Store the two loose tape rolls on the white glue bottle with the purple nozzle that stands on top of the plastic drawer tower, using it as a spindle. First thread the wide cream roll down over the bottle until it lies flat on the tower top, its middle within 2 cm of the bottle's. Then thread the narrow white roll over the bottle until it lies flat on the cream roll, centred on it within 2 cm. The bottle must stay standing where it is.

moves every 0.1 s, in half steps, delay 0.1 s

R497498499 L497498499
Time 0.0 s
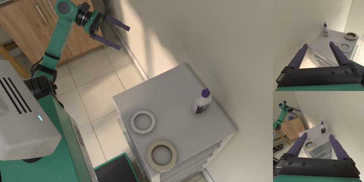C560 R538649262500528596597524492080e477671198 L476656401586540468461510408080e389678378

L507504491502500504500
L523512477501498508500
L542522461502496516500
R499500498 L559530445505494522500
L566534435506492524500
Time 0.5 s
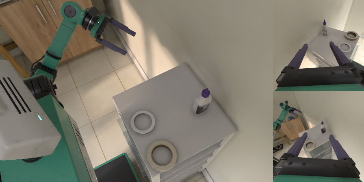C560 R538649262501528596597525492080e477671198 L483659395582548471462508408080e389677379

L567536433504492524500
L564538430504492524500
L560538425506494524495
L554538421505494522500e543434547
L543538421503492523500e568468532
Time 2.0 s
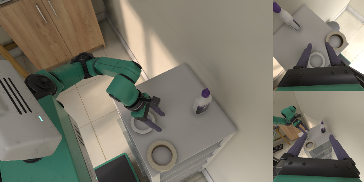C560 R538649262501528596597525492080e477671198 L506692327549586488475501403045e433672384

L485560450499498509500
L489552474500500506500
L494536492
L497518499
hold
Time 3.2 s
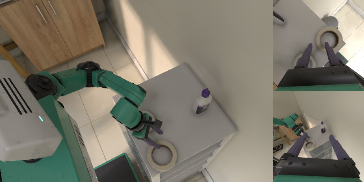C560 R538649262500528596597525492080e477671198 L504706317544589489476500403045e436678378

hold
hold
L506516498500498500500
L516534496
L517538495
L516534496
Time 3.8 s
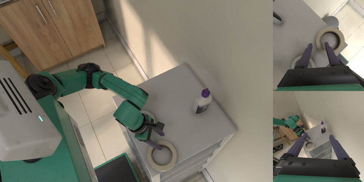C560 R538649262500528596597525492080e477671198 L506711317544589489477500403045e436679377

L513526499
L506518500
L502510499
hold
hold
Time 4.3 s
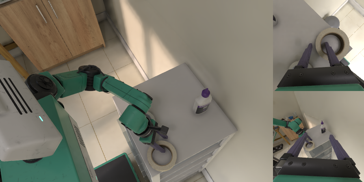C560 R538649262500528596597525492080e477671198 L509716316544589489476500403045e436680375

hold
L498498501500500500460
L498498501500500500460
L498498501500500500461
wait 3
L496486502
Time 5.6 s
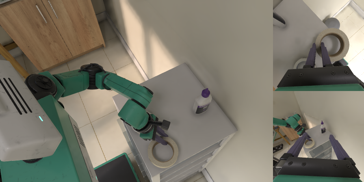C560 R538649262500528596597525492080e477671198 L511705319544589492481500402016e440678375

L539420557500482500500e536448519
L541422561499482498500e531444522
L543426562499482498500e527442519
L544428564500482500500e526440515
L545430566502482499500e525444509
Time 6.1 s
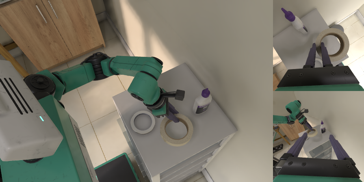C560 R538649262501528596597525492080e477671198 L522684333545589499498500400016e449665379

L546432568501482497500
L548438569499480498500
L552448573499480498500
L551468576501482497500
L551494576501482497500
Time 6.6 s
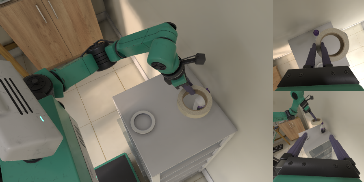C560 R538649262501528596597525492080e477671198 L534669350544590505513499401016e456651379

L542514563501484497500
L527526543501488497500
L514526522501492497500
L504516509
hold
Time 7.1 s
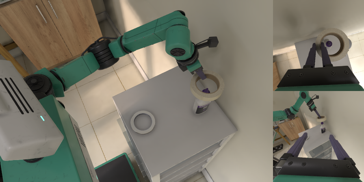C560 R538649262500528596597525492080e477671198 L545671366543589512527500404016e457649378

L496500500
hold
hold
hold
L496522502
L496550502
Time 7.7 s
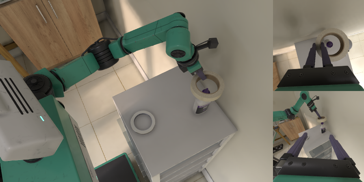C560 R538649262500528596597525492080e477671198 L545672366543589512528500404016e457649378

L498570501
L498580501
L496580502
L496572502
L496568502e488534492
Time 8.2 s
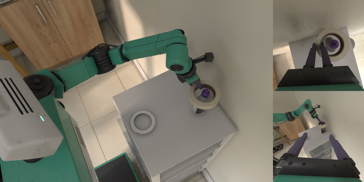C560 R538649262500528596597525492080e477671198 L546690366543589512528500404016e453658379

L496566502
L497564499
L497562499
L496554502
L496544502
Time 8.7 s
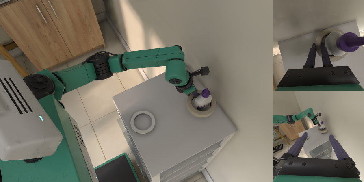C560 R538649262500528596597525492080e477671198 L546709366543589512528500404016e450666377

L496528502
L496516502500500500510
L496506502500500500508
hold
L498500501
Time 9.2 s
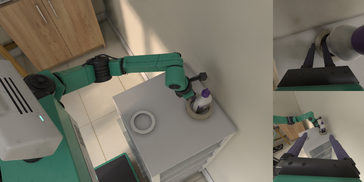C560 R538649262500528596597525492080e477671198 L545716366543589512528500404025e449668377

hold
hold
hold
L486478497
L474458494
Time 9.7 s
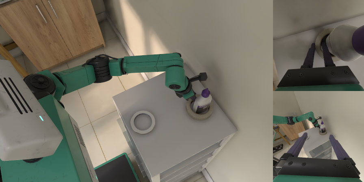C560 R538649262500528596597525492080e477671198 L545716366543589512528500404024e449668376

L458454492500504500500
L441460488500510500503
L418478485500518500500
L399498482499526503510
L391506478499530503500
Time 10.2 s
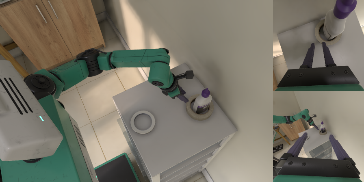C560 R538649262500527596597525493080e477671198 L533707363545589510521500402027e439667384

L390506477499530503507
L391506474499530503500
L391504474499530503503
L397504476499528503500
L404504477500526504500
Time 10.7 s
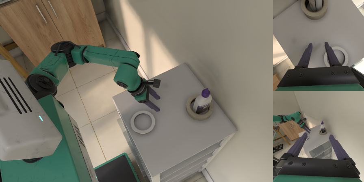C560 R538649262500528596597525493080e477671198 L502709356545589496491501400044e414663393

L425502482499522503500
L446502486499516503500
L469502493
L486500497498504501500
hold
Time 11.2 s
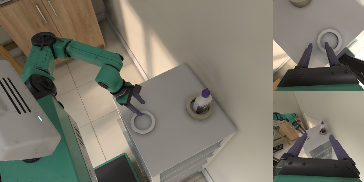C560 R538649262500528596597525493080e477671198 L487709352543590490477500403044e400653395

hold
hold
L504512498
L507526497
L509530496
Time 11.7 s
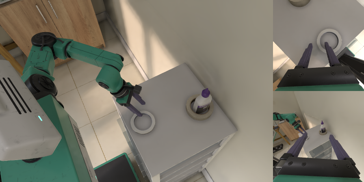C560 R538649262500528596597525492080e477671198 L488711352543590489476500403044e400653395

L511528495
L507520497
L504512498
hold
hold
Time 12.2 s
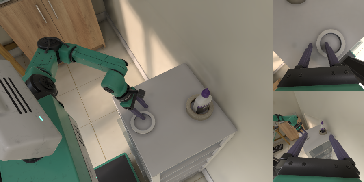C560 R538649262500528596597525492080e477671198 L490717351543590489476500403044e402658394

L498500501
hold
L498500501500500500460
L497498499500500500460
L497498499500500500460
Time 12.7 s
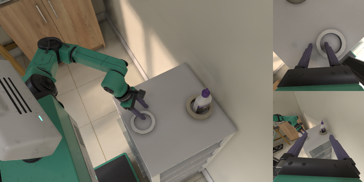C560 R538649262500528596597525492080e477671198 L490717351543590489476500403044e403658394

L498498501500500500468
hold
hold
L500494500
L507476501500496500500
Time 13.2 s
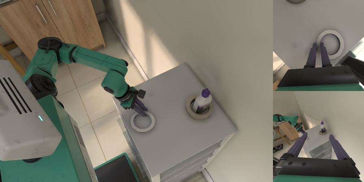C560 R538649262500528596597525492080e477671198 L490717351543590489476500403014e403658394

L518452506500494500500
L532428510500490500500
L546412511500484500500
L556408514500482500500
L563408515502480499500
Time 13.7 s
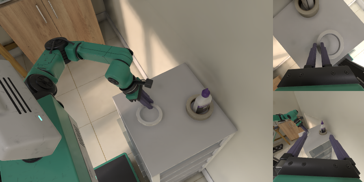C560 R538649262501528596597524492080e477671198 L497703353543590492484499401014e410659394

L565410516502480499500
L568412517502480499500
L570416518500478500500
L574420517499478498500
L579428519501478497500
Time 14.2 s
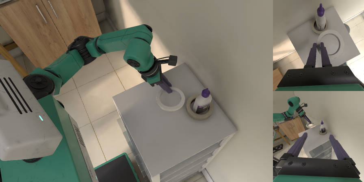C560 R538649262501528596597525492080e477671198 L518677358543590501505499400014e435657391

L587440522501478497500
L593468524501478497500
L588498524503480497500
L566520518503484497500
L540528513500488496500
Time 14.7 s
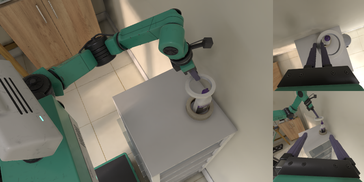C560 R538649262501528596597525492080e477671198 L541669363541591510524500403014e455647381

L516522508500494496500
L502512506
L497504503
L496502502500498500500
hold
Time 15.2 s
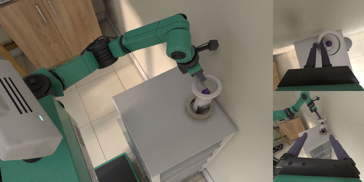C560 R538649262500528596597525492080e477671198 L545673364542590512528500404014e457648379

hold
L499518503
L500540504
L498560505
L497572503
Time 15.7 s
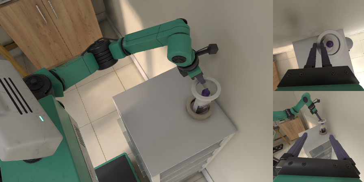C560 R538649262500528596597525492080e477671198 L546679365542590513528500404014e456650379

L498572501499502498500e487540499
L497568499e488538496
L496562500
L496558502
L496556502
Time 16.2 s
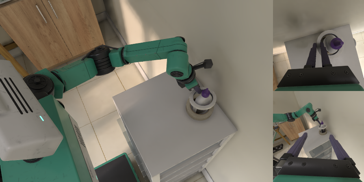C560 R538649262500528596597525492080e477671198 L545698365542590512528500404014e453659379

L496552502
L496544502
L496534502
L498522501
L496512502500500500510
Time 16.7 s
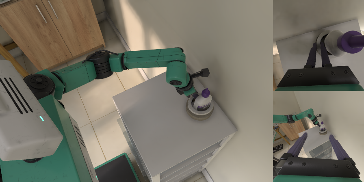C560 R538649262500528596597525492080e477671198 L545709365542590512528500404014e451664378

L496504502500500500505
hold
L498500501
hold
hold
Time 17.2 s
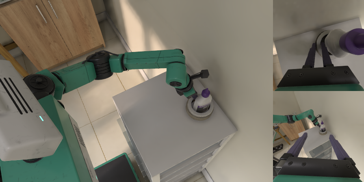C560 R538649262500528596597525492080e477671198 L545711365542590512528500404019e451664378

hold
L486476497
L476454495
L467436499
L459428506500500500522
L450418516
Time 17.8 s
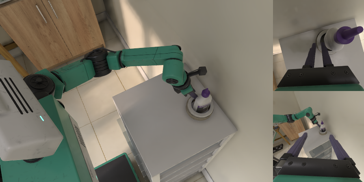C560 R538649262500528596597525493080e477671198 L543705364542590512528500404019e448662381

L445410525500500500540
L449414523498500501539
L456426519499500503522
L468448511
L479466507
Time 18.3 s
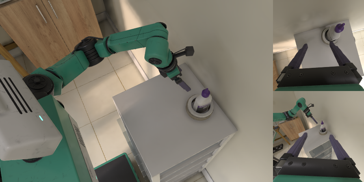C560 R538649262500528596597525493080e477671198 L530684369543589512527499404080e442655388

L488482503
hold
hold
hold
hold
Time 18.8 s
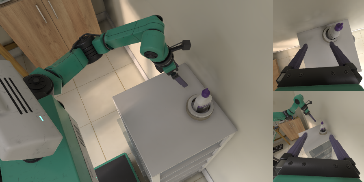C560 R538649262500528596597525492080e477671198 L527677370542590512527500404080e441654389

hold
hold
hold
hold
hold
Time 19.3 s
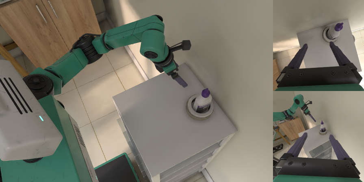C560 R538649262500528596597525492080e477671198 L527677370542590512527500404080e441654389

done
